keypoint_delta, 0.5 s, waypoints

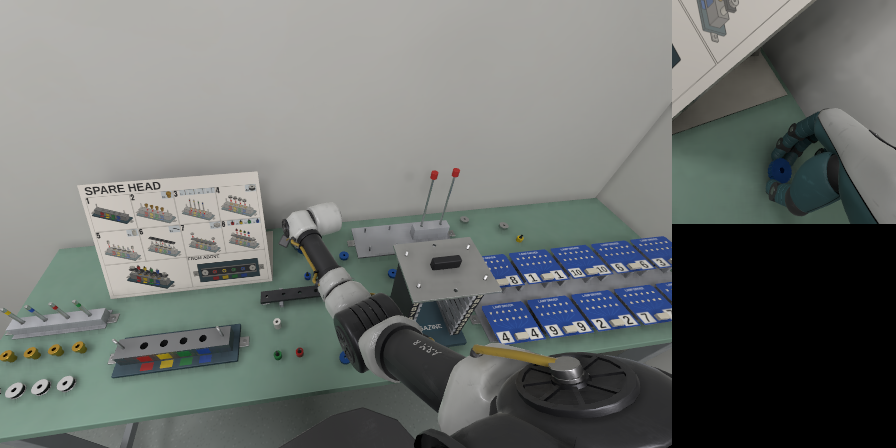R -102 703 588, 0 100 0, -61 0 79, 20, tips 15 27 124, 24 61 125, 6 63 125, -10 41 63, -21 40 57. Base. Head -28 45. Camera 713, 0 71 70, 100 0 0

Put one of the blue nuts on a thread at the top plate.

R500443504492500512509500486t501516496i499492498m500492497r500500495l500501496
